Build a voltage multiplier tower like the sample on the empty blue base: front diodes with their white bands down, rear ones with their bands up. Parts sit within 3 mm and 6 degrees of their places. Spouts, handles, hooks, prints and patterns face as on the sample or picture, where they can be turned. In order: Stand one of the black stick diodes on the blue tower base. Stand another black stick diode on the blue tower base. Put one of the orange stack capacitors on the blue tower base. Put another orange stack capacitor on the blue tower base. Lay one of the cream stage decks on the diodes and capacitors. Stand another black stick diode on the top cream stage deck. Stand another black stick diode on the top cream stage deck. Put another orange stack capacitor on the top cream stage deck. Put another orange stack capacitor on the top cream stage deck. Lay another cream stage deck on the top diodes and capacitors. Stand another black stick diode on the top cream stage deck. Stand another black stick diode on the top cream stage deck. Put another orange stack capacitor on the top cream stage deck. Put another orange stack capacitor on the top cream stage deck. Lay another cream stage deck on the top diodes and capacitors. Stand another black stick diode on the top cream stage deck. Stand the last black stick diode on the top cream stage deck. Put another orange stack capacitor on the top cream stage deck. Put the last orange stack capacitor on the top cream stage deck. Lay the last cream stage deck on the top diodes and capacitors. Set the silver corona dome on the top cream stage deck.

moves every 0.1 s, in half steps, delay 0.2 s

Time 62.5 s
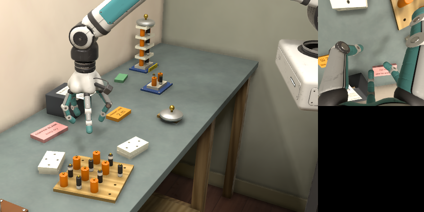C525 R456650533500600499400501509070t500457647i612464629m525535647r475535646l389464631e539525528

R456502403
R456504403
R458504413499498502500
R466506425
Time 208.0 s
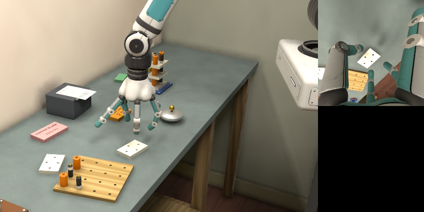C525 R495652530500600500567500425070t500457647i613463629m526535647r475535647l388464630e551503526

R499520473500482500500
R502512488499490502500
hold
hold
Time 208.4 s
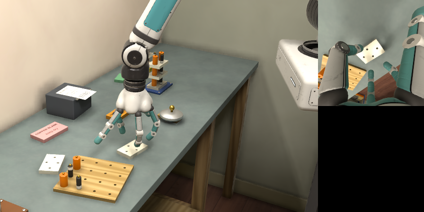C525 R494656521500600501580500440070t500457647i613463629m526535647r475535647l388464630e549506520

hold
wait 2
R500498503
R500498506
hold
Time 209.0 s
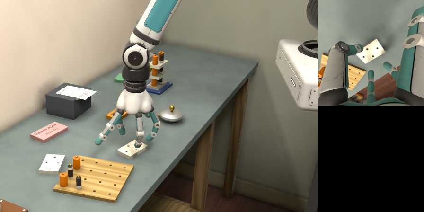C525 R494656521500600500580500440070t500457647i613463629m526535647r475535647l388464630e548507520

hold
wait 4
R500510500500504500500
R501522498500506500500
R501534498500504500500
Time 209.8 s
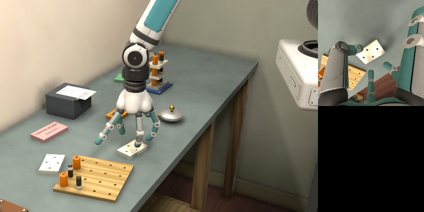C525 R494656522500600500580500440070t500457647i613463629m526535647r475535647l388464630e548507520

R503538500
R502532501
R502522501
hold
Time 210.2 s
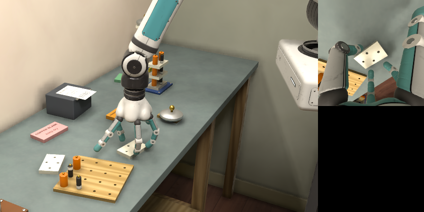C525 R494663521500600500578500437070t500457647i613463629m526535647r475535647l388464630e545512520

hold
R503500503
Rt500504500m498498500r502498500l499500499
Rt500505500m496495500r503496500
Rt500505500m497496500
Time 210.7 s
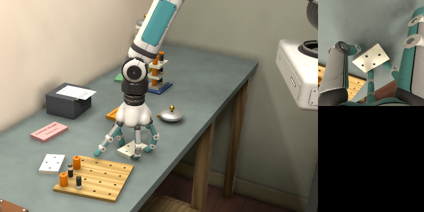C525 R494666521500600500578500438070t500457647i613463629m526535646r474535646l388464630e544514520

Rt500505500m497496500r503496500l498499498
R502500501t500505500m497496500r503496500
hold
Rt500501500m499500500r500499500
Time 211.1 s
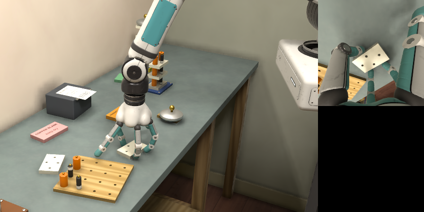C525 R494666521500600500578500438060t500463647i613463629m523531646r477531646l389464631e544514520

Rt500511496i498501502m495493497r505493497l501500501
Rt500519492i495502504m490487494r510486494l504501503
Rt500521490i493503506m490485493r511485493l507502506
R503492503500502500500t500519492i494502505l506502505
R503476503t500518492i494502505m492486494r509486494l506502505
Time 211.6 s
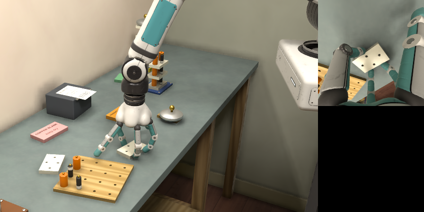C525 R494666521500600500578500438054t500466646i611464631m520529646r479530646l389464631e544514520

R501466514500510500500t500525488i494502505m488480491r512480491l506502505
R504466532500522500500t500528485i494502504m486478489r514478489l506502504
R507470548500532500500i494502504
R509472555500536500500t500529485i495501503r513478489
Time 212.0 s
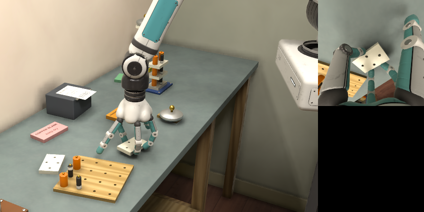C525 R494662522500600500576500435053t500466646i603467637m519528646r480529646l397466637e545511521

R508474559500538500500i495502503m488478489l504502503
R508474559500538500500l505502503
R508474559500536500500i496501502
R509476557500536500500
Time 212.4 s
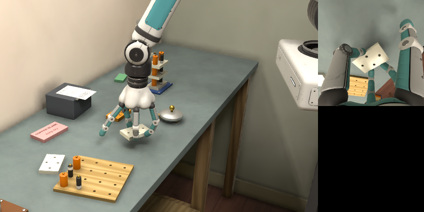C525 R496657533500600500556500417052t500467646i597469642m519528646r480529646l402468641e549507527

R509476557500538500500i497501501l502500501
R509476557500538500500
R508476559500536500500i497501501r512477489l502501501
R506476558501536498500
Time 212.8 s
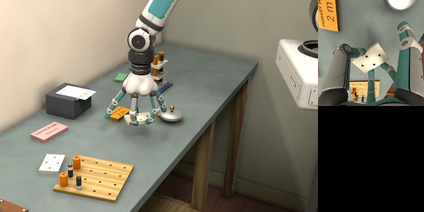C525 R497652546500600500531500405052t500467646i593470644m519528646r480529646l407470643e552504534

R508476556501536498500
R509476557502538501500i499500501m489477489l501500500
R508476559502538501500
R508476559500536500500r512477489l502500500
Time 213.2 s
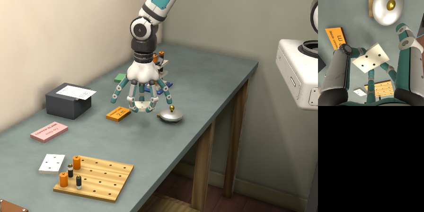C525 R499647558500600500504500400052t500467646i590471644m519528646r480529646l409471644e556502540

R506476558500536500500
R508476556500538500500
R509476557500538500500
R509476557500536500500
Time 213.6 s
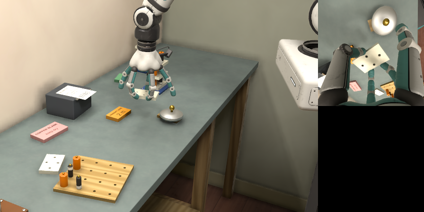C525 R500642571500600500475500403052t500467646i589471645m519528646r480529646l411471645e559500545

R508476556501536498500
R508476556501538498500
R509476557500538500500m490476488r511476489
R509476557502536501500
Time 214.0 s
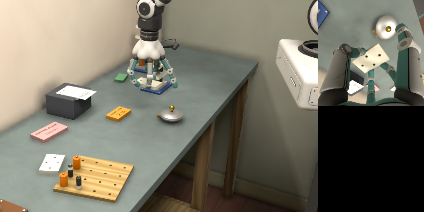C525 R502637584500600500449500414052t500467646i589471645m519528646r480529646l411471645e563499551

R509476557502536501500
R508476556500538500500
R508476556500538500500
R508476556500536500500
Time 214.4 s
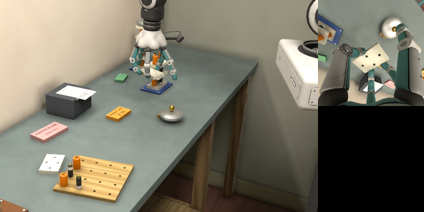C525 R504632596500600500427500432052t500466646i589471645m520528646r480529646l411471645e565499555

R509476555500536500500
R509476555501538498500
R509476557503538500500r510476489
R508476556502536501500
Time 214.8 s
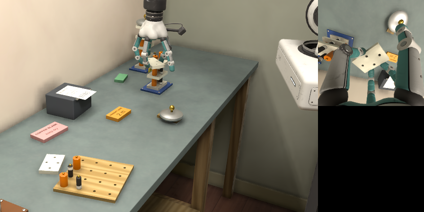C525 R505627609500600500411500455052t500466646i589471645m520528646r480529646l411471645e568500560

R508478556500536500500
R509480557500538500500
R509480557500538500500
R508480559502536501500
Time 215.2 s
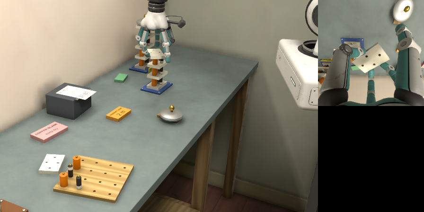C525 R507623621500600500402500482052t500466646i589471645m519528646r480529646l411471645e569503565

R508486559502536501500
R509492557500538500500m491476488r509476489
R509504555500538500500
R507516553502536501500
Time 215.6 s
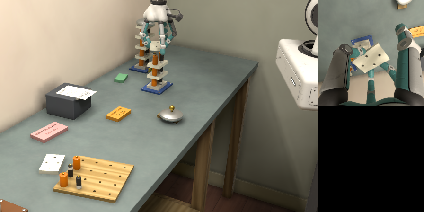C525 R508619634500600500401500510052t500466646i589471645m519528646r480529646l411471645e570507570

R506526539502532501500
R505530519500524500500
R502524504501514498500
hold
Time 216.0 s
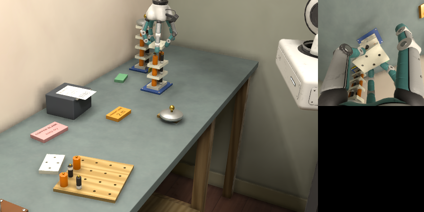C525 R510623646500600500407500537052t500466646i589471645m519527646r480528646l411471645e570514577

hold
hold
hold
Rt500529485m492476489r509476489
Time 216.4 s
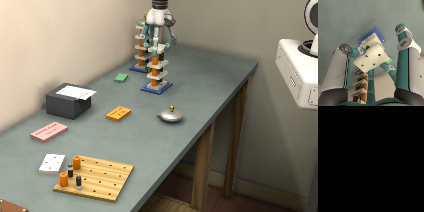C525 R510627646500600500409500542052t500466646i589471645m519527646r480528646l411471645e569517578

hold
R502496494
hold
R503496497499502502500
hold
R501498498500500500500
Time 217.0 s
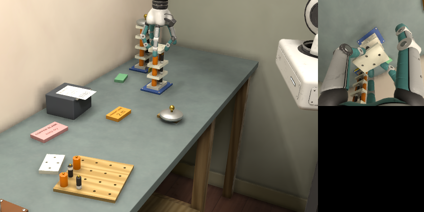C525 R510626646500600500409500542052t500466646i589471645m520527646r480528646l411471645e569516578

hold
hold
R503496497m493476489r508476489
hold
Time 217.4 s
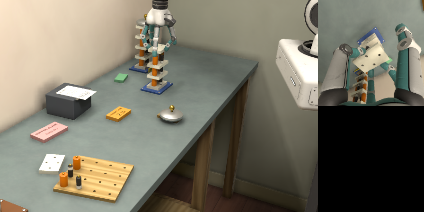C525 R510627646500600500410500543052t500466646i589471645m520527646r480528646l411471645e569517578

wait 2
R501502498500502500500
R503506500500504500500
R503508500502504501500
R503508497
R503506497
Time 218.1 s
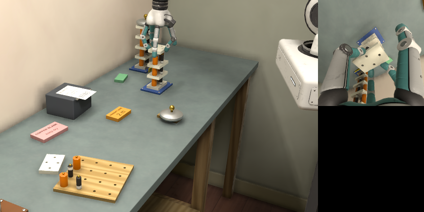C525 R510627646500600500410500544052t500466646i589471645m520527646r480528646l411471645e569517578

R501504498
R501504498
R503506497r507476490
R504506498
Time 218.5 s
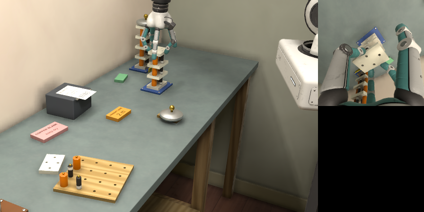C525 R510629646500600500411500545052t500466646i589471645m520527646r480528646l411471645e569518578

R504508498
R503508497
R503506497
hold
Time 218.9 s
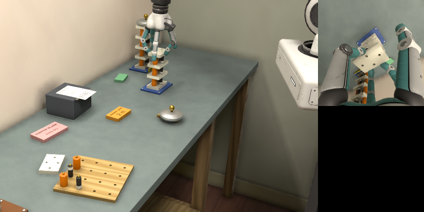C525 R510631646500600500411500545052t500466646i589471645m520527646r480528646l411471645e569518579

R503506497
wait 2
R503502497
R501498498t500523489m492484493r508484493
Rt500508497m498493498r502493498
Rt500499500m501500500r499500500
Rm501500500r499500500
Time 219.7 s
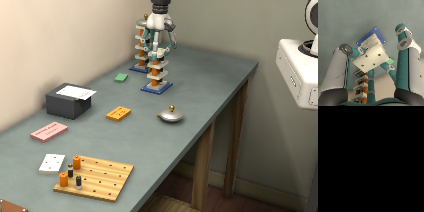C525 R510631646500600500411500545052t500466646i589471645m520527646r480528646l411471645e569519579

Rm501500500r499501500
Rt500500499m501500500
R503498497t500497500i502500499m502502500r498502500l498500499
Rt500493500i509497495m505506500r495505500l491497496
Ri513496492m506507500r495506500l485495491
Ri515495490m503504500r497503500l487496492
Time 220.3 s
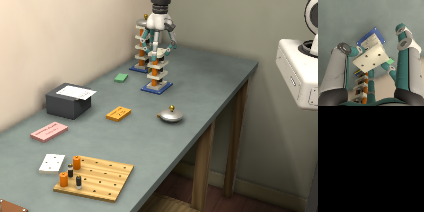C525 R510631646500600500411500545059t500462646i590471645m521530646r478531646l410471644e569518579

R501494498i512496491r500501500l488496491
R501480498i510497492m500500501l491497493
R501466496i507498494l493498495
R497464482l495499496
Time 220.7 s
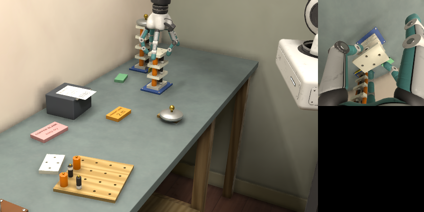C525 R510630646500600500411500545071t500456646i606466634m526535646r474535646l394465634e569518578

R491468461t500501501i503499498m499499500r500499501l497499498
R481482432500498500500t500504501m497496500r502497501
R474494410t500508500m495493499r504494500
R468504398498498499500t500510500m494491500r506492500
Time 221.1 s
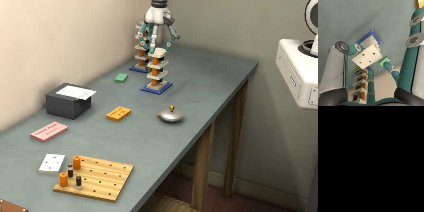C525 R508624641500600501411499545070t500457647i613464629m525535647r475535647l388464630e569513575

R467508394498496499500t500511500m493491500r507491500
R468512392t500511500m493491500r507490500
R469512393499498502500t500511500m493491500r507490500
R468512395499498502500t500506500m494491500r507490500
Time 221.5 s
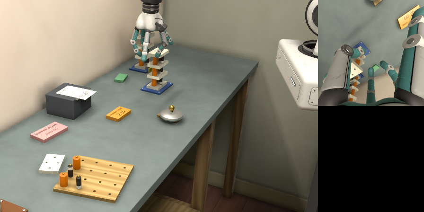C525 R501625619500600500410500543047t500469647i613464629m518525647r481526647l387463629e566506566

R468514395500498500500t500506500m497495500r503495500
R468514395500496500500t500502499m499499499r501499499
R469514393t500507497i499500501m497496497r503496497l502501502
R468514395499498502500t500502500i500500499m499499500r501498500l500500499
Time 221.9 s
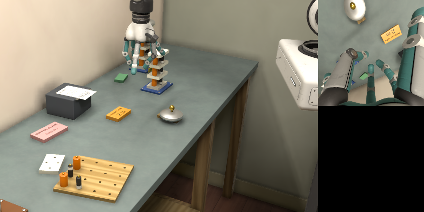C525 R493629596500600501409500541026t500479647i613464629m512517647r488517647l387463629e562503555

R470514396t500503499i499500500m498498499r502498499l501500500
R470514396500496500500t500506497i498501502m496495497r504495497l504501503
R468516395t500512494i496501503m493491495r507491495
R468516395t500508496i495502504m495494497r505494497l505502504
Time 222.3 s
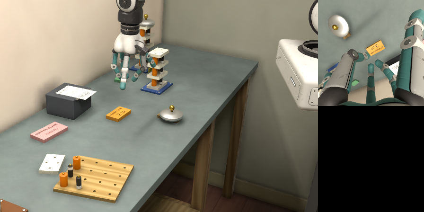C525 R486632573500600501408500540019t500483645i609465632m511515646r489514646l389464630e558502545

R467514396499498502500t500502499i494502504m498497499r502497499l506502505
R468512398499496502500t500490506i509497492m504507504r496507504l496499497
R470514396l495499497
R468516395497498500500l494498495
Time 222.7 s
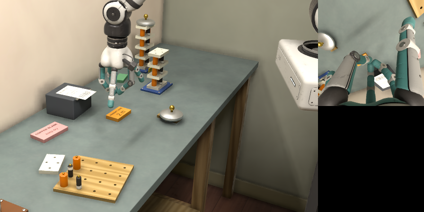C525 R478636550500600501407500538004t500491641i600468640m507508643r493508643l394466635e552504535

R467514396497496500500t500497501
R468514398
R468514398500498500500l497499497
R470514396500498500500
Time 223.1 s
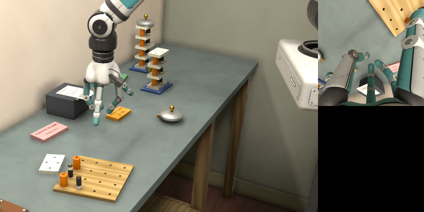C525 R470639527500600500406500535020t500482647i611464631m510515646r489515646l390464632e547508524

R470514396499496502500
R468516398
R469516401499498502500
R472516406
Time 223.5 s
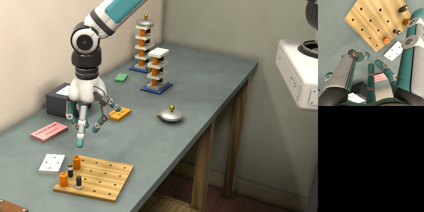C525 R463643504500600500406500534021t500481647i612464630m511515646r489515646l389464631e543516513

R474516418499498502500
R484518445
R492516472499498502500
R498508490
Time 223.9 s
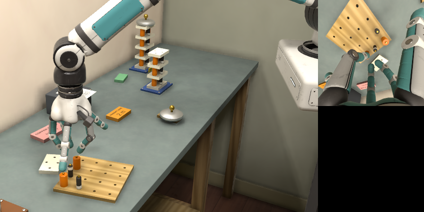C525 R456647484500600500405500533021t500481647i612464630m511515646r489515646l389464631e540526503

hold
R502498501
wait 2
R502508501
R502520501
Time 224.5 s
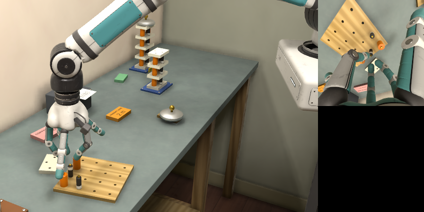C525 R455649482500600500405500532021t500481647i612464630m511515646r489515646l389464631e539529500

R502532501
R503538503
R503532503500500500500
R503522503
